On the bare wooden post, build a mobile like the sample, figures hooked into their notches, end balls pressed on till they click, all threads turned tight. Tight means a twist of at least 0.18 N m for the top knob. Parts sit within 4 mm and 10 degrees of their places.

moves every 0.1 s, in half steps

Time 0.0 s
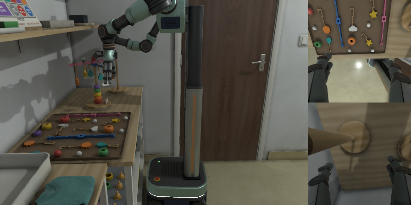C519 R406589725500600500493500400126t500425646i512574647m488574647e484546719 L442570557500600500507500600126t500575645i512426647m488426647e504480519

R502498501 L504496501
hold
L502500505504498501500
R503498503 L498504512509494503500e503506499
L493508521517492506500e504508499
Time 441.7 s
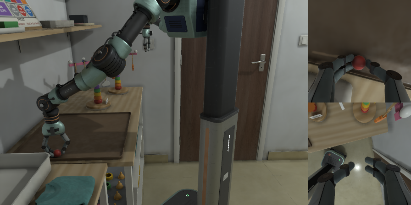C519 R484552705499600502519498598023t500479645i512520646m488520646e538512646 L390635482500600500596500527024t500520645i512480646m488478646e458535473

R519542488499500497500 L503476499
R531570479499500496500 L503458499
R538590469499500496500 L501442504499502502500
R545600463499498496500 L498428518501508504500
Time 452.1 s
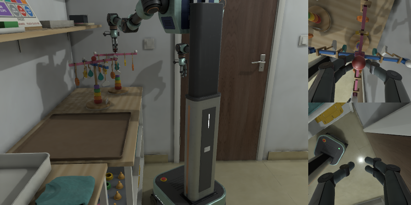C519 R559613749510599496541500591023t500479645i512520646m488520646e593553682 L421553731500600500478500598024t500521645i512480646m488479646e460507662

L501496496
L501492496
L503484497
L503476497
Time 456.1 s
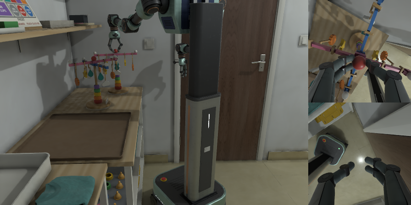C519 R559613749510599496541500591023t500479645i512520646m488520646e593553682 L422555731500600499594500533024t500521645i512481646m488479646e461507662

L502500494500608500500
L502500494501612498500
L502500494501610498500
L502500494500610500500
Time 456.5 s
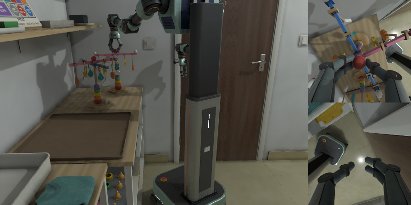C519 R559613749510599496541500591023t500479645i512520646m488520646e593553682 L422555731500600500589500454024t500521645i512481646m488479646e461508661

L502498494500610500500
L502498494500608500500
L500498494500610500500
L500498494500610500500
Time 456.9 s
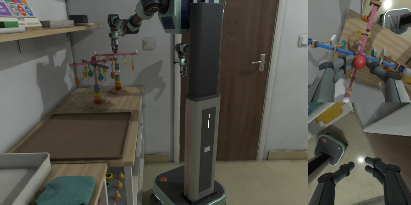C519 R559613749510599496541500591023t500479645i512520646m488520646e593553682 L422555730500600500529500404024t500521645i512480646m488479646e461509661

L499498496500610500500
L499498496500608500500
L499498496501608498500
L499498496500608500500
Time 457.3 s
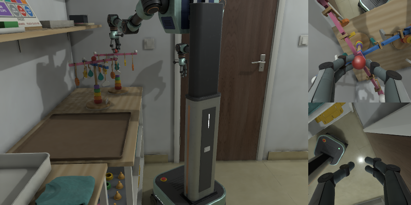C519 R559613749510599496541500591023t500479645i512520646m488520646e593553682 L422555730500600500451500413024t500521645i512480646m488479646e461509661

L499498496500610500500
L499498496500610500500
L499498496500608500500
L501498498500610500500
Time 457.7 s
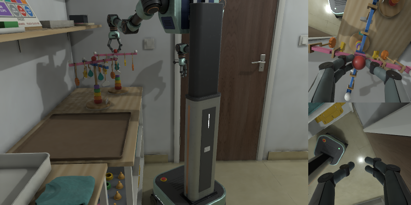C519 R559613749510599496541500591023t500479645i512520646m488520646e593553682 L422555730500600500403500474024t500521645i512480646m488479646e460509661

L501498498500610500500
L501498498500610500500
L501498496500606500500
L501498496502592501500
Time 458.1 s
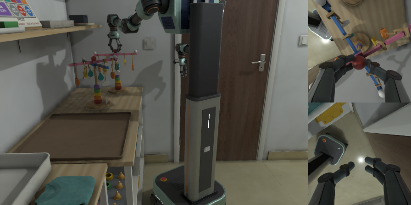C519 R559613749510599496541500591023t500479645i512520646m488520646e593553682 L422555731500600500413500550024t500521645i512481646m488479646e460508661

L501498496502570501500
L501498496500542500500
hold
hold
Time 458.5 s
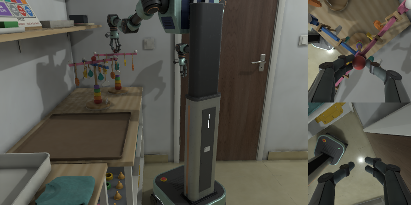C519 R559613749510599496541500591023t500479645i512520646m488520646e593553682 L422555731500600500429500570024t500521645i512480646m488479646e460508661

hold
Lt500494498i500503499m500505499
Lt500501500i500501500m500501500
Lt500502500i500499500m500499500
Lt500502500i500497500m500497500
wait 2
L501498496500486500500m500501500
L501498496500460500500t500501500i500499500m500501500
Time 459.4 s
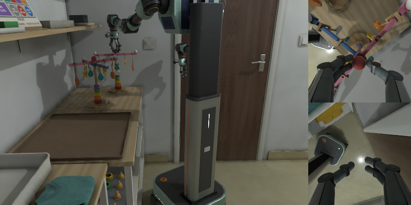C519 R559613749510599496541500591023t500479645i512520646m488520646e593553682 L421555731500600500426500567030t500524645i512477646m488476646e460508661

L501496496500432500500t500502500m500499500
L501496496500408500500m500499500
L502496494500396500500t500501500
L502498494502392501500
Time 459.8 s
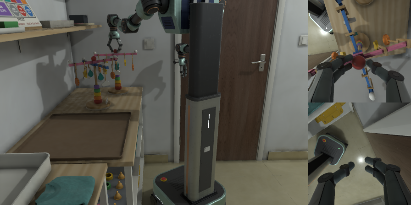C519 R559613749510599496541500591023t500479645i512520646m488520646e593553682 L421555730500600500401500512032t500525645i512477646m488475647e460508661

L504498495502392501500i500499500
L503498497500390500500
L503496497500390500500
L503496497500390500500
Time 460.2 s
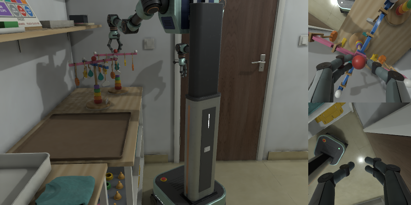C519 R559613749510599496541500591023t500479645i512520646m488520646e593553682 L422555730500600500422500437033t500525645i512476646m488475647e460509661

L503498497500390500500
L501496496500390500500
L501496496500390500500
L501498496500392500500
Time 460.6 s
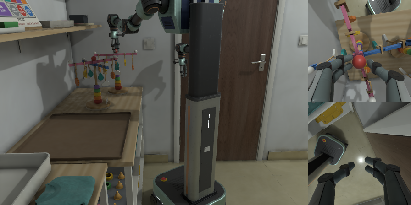C519 R559613749510599496541500591023t500479645i512520646m488520646e593553682 L422555730500600500492500400033t500525645i512476646m488475647e461509661

L503498497500392500500
L503498497500392500500
L503496497500392500500
L501498496500388500500
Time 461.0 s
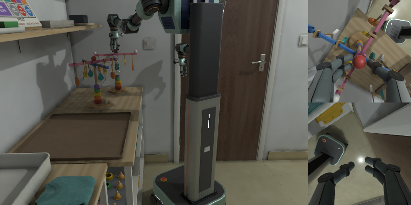C519 R559613749510599496541500591023t500479645i512520646m488520646e593553682 L422555730500600499566500425033t500525645i512476646m488475647e461508661

L501498496500390500500
L501498496500392500500
L501496496499390502500
L501498496499390502500
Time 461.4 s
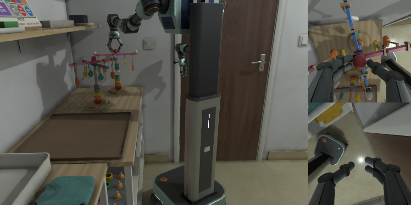C519 R559613749510599496541500591023t500479645i512520646m488520646e593553682 L422555730500600499600500497033t500526645i512476646m488475647e460508661

L503498497502392501500
L503498497502392501500
L501496496500388500500
L501496498500390500500
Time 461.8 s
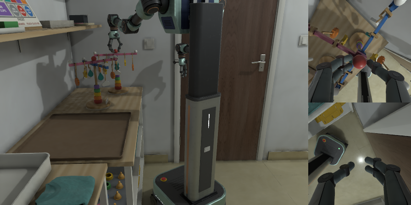C519 R559613749510599496541500591023t500479645i512520646m488520646e593553682 L422555730500600500572500569033t500526645i512476646m488475647e461508661

L499498497500390500500
L499498496500390500500
L501496496500400500500
L501498496500416500500
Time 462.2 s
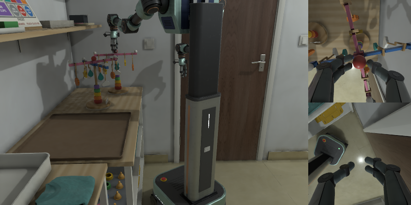C519 R559613749510599496541500591023t500479645i512520646m488520646e593553682 L422555731500600500502500600033t500526645i512476646m488475647e460508661

L501498496500444500500
L501498496500476500500
hold
hold
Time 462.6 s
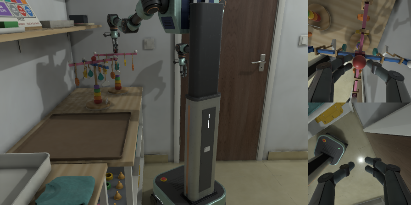C519 R559613749510599496541500591023t500479645i512520646m488520646e593553682 L422555731500600500477500597033t500526645i512476646m488475647e460508661

Lt500496500i500503500m500504500
Lt500495500i500504500m500505500
hold
Lt500501500i500504501m500501500
Lt500501500i500504501
Lt500497499i500501500m500502499
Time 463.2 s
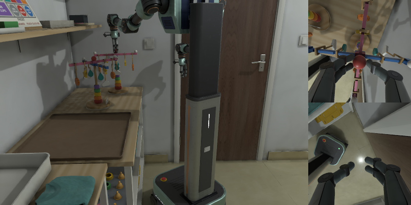C519 R559613749510599496541500591023t500479645i512520646m488520646e593553682 L422555731500600500477500597027t500524646i512480647m488478647e460508661

Lt500492498i500503498m500506498
Lt500491498i500504498
L501498496500504500500t500493498
L501496496500526500500t500492498i500505499m500506499
L503496497501554503500t500491497i500506498m500508498
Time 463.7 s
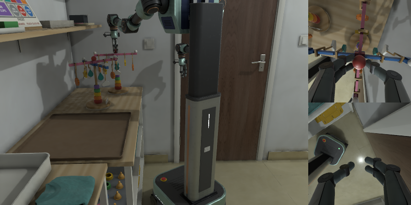C519 R559613749510599496541500591023t500479645i512520646m488520646e593553682 L422555731501600500485500599025t500522645i512480646m488479646e460508661

L503498497501582503500
L504498495500600500500t500490497i500507498m500509498
L503498497500606500500
L503498497500610500500
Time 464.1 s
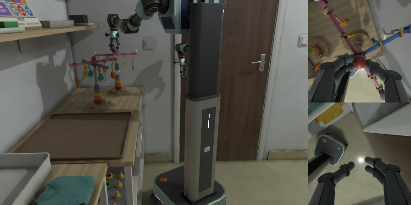C519 R559613749510599496541500591023t500479645i512520646m488520646e593553682 L422555731500600500551500586024t500521645i512481646m488479647e461508661

L504498495500608500500t500489496m500509497
L502498494500608500500i500507498m500510497
L502498494500610500500
L502498494500610500500t500488496i500508498m500511497
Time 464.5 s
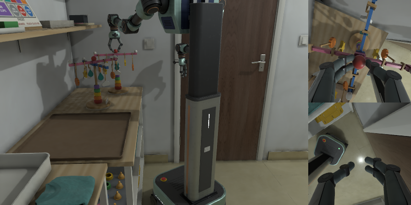C519 R559613749510599496541500591023t500479645i512520646m488520646e593553682 L422555731500600500597500523024t500521645i512481646m488479647e461509661

L502498494500608500500
L501498496501610498500
L499498496501610498500i500509497m500511496
L499498496500608500500t500487495
